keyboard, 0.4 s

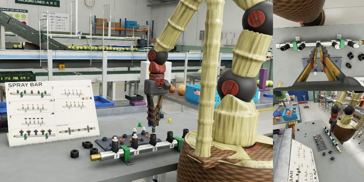R 89 336 1140, 0 100 0, -87 0 -49, 10. Base. Camera 1337, 1 18 98, 100 -4 0

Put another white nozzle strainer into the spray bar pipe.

> d1 f15 x3
